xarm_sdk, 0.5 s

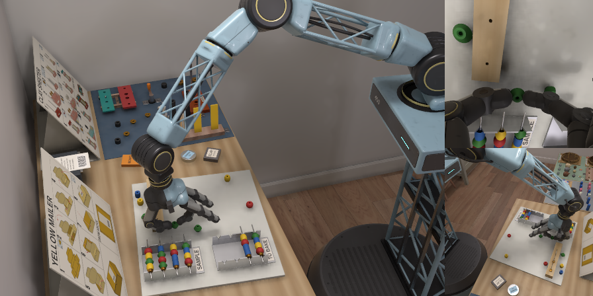R 798 125 42, -16 -4 -99, -97 -16 16, 13, tips 0 -21 157, 30 111 167, 0 15 160, -30 110 168. Camera 841 1237 1228, -12 -76 -63, -99 16 0
arm.set_servo_cartesian([797.7, 125.1, 42.2, 170.6, -0.6, -80.7])
arm.set_gripper_position(74)
arm.move_thumb(0.0, -21.2, 157.4)
arm.move_index(30.3, 111.1, 167.3)
arm.move_middle(0.0, 15.3, 159.6)
arm.move_ring(-30.3, 110.3, 168.4)

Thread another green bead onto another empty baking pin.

arm.set_servo_cartesian([824.3, 54.8, 130.6, 170.8, -0.5, -85.0])
arm.set_gripper_position(0)
arm.move_thumb(0.0, -19.0, 156.0)
arm.move_index(30.3, 95.8, 175.7)
arm.move_middle(0.0, 10.6, 156.7)
arm.move_ring(-30.3, 99.8, 173.7)
